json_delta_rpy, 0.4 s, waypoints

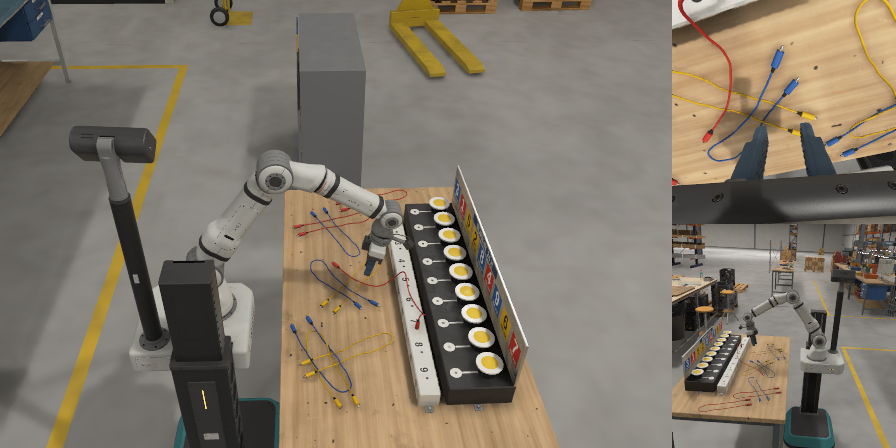R 110 -502 165, 3 24 -97, -99 17 1, 32. Base. Camera -1344 -327 1480, 79 -4 -62, -4 -100 1

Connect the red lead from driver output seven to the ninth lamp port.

{"arm": {"position": {"x": 101.3, "y": 44.3, "z": -39.8}, "rotation": {"roll": 21.5, "pitch": -4.0, "yaw": -24.4}}, "base": {"forward": 0.1, "left": 0.0, "turn_left": 0.0}}
